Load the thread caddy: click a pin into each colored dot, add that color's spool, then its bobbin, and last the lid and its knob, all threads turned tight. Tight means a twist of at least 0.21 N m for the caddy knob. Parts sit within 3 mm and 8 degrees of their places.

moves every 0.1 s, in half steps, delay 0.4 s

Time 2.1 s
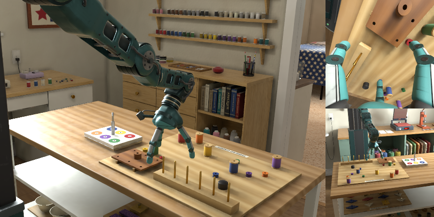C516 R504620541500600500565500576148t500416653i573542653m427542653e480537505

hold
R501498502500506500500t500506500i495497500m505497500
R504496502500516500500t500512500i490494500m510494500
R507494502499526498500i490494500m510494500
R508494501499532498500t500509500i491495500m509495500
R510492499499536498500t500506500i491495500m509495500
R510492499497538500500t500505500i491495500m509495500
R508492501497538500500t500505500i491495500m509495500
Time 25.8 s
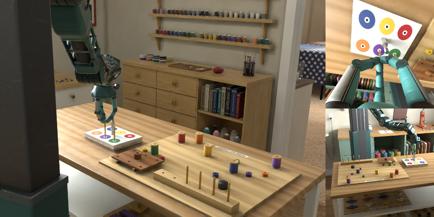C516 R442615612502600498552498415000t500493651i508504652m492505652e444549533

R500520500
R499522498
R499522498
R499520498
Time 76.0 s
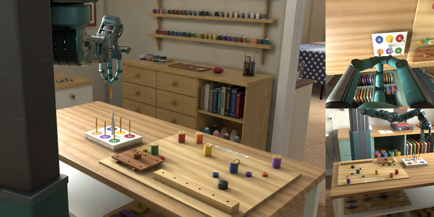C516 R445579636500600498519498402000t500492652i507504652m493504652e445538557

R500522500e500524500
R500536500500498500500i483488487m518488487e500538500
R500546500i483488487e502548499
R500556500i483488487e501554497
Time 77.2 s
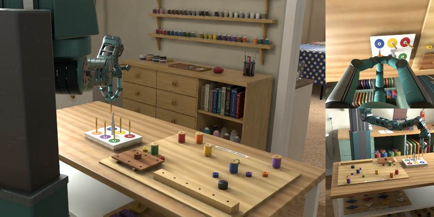C516 R445601636499600498520498402000t500492652i507504652m493504652e445559557

Ri483488487m518488487
Ri483488487m518488487
Ri483488487m518488487
Ri483488487m518488487
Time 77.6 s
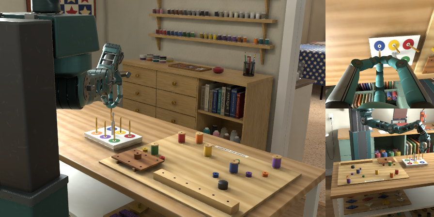C516 R445606637499600498520498402000t500492652i507504652m493504652e445564557

R500506500i483488487m518488487
R502518499i483488487m518488487
R503528501i483488487m518488487
R501530502i483488487m518488487
R501528502i483488487m518488487
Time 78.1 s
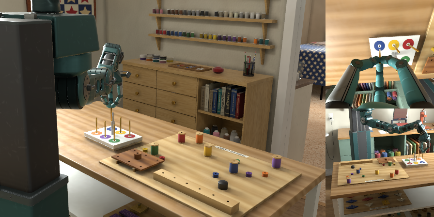C516 R445606636499600498520498402000t500492652i507504652m493504652e445565557

R500522500i483488487m518488487
R500516500i483488487m518488487
R500512500i483488487m518488487
R500510500i483488487m518488487
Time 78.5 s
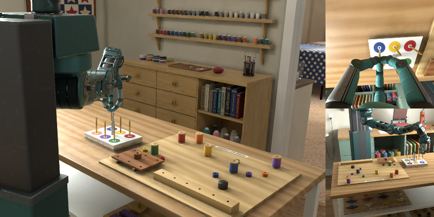C516 R445611637499600497520498402000t500492652i507504652m493504652e445567556

Ri483488487m518488487
Ri483488487m518488487
Ri483488487m518488487
Ri483488487m518488487
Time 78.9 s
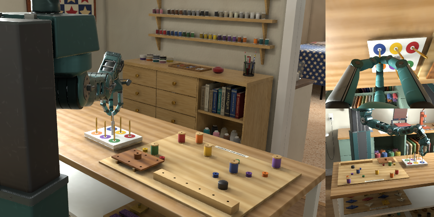C516 R445615637499600498520498402000t500492652i507504652m493504652e445568556

R500506500i483488487m518488487
R500512500i483488487m518488487
R502516499i483488487m518488487
R502518499i483488487m518488487
R500520500i483488488m518488487
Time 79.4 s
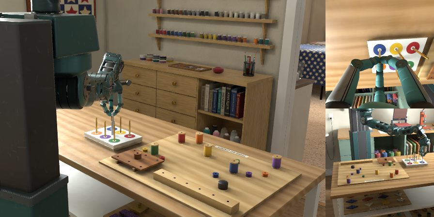C516 R445615637499600498520498402000t500492652i507504651m493504652e445568556

R499524498i483488488m518488487
R500524500i483488488m518488487
R500520500i483488488m518488487
Ri483488488m518488487
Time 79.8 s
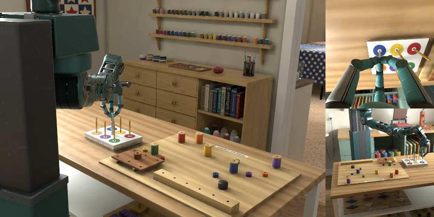C516 R446617637499600498520499402000t500492652i507504651m493504652e445569556

Ri483488488m518488487
Ri483488488m518488487
Ri483488488m518488487
Ri483488488m518488487
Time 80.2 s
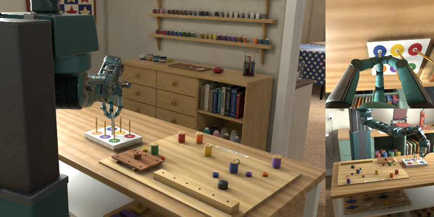C516 R445618637499600499520499402000t500492651i507504651m493504652e445570556

R502516499t500508496i490493494m510493494
R502508499t500501500i499499500m501499500
R500502500t500499500i501500500m499500500
R500498500t500499500i501501500m499501500
R502488499t500498499i501501499m499501499
R507466497t500498499i502501499m498501499
R525452493500502500500t500495500i504502500m495503500
R557456485500506500500t500495501
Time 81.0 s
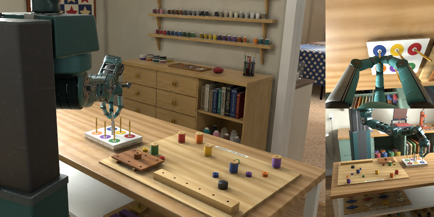C516 R446617637499600498520498402004t500490652i509505652m491505653e445570556

R584474478500508500500t500494501i505503501m495503501
R600496473501508502500t500491501i508505501m492505501
R601512472502508499500t500487500i512507500m488507500
R601518470502508499500t500489500m490506500
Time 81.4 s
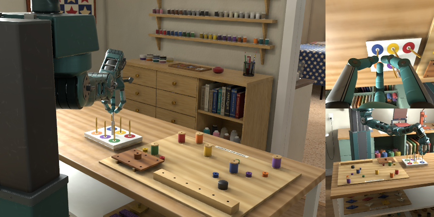C516 R451609635500600498518498402012t500486652i512507652m487507652e448568556

R601518470500508500500i507504500
R600520469500510500500
R598522469500510500500
R599522467499508498500
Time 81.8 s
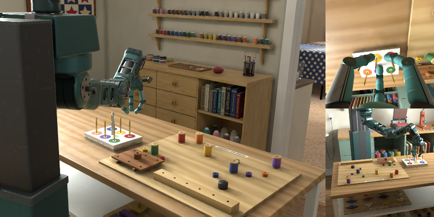C516 R473610629499600499512499401036t500473652i522513652m477513653e460575552

R597518468501508497500
R596516466502508499500
R590514466500508500500
R578512469500508500500
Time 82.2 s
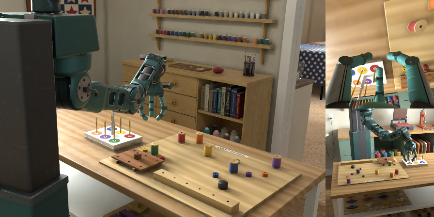C516 R494615622499600499505499400042t500471652i525514652m475515653e471577547

R562512477501506497500
R543514483501504497500
R526512490
hold
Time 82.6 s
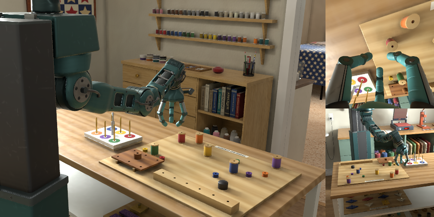C516 R514618615499600500499500400042t500471652i525514652m475515653e481576542

R502502499
hold
hold
R500512500
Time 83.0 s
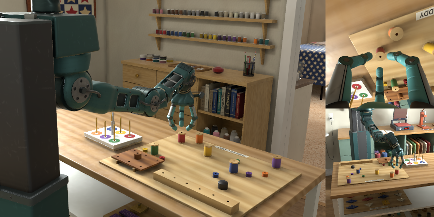C516 R520620612500600500497500400042t500471652i525514652m475515653e484576541

R500524500
R501528497
R502526499
R500522500
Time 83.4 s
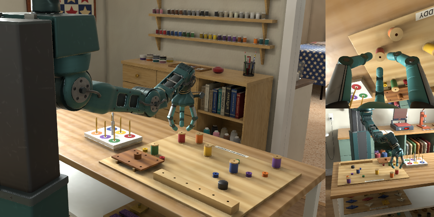C516 R520621612501600500497500400042t500471652i525514652m475515653e484577541

R500516500t500503500i498499500m503498500
Rt500505500i496498500m505497500
Rt500505500
R500500500t500505500i496498500m505497500
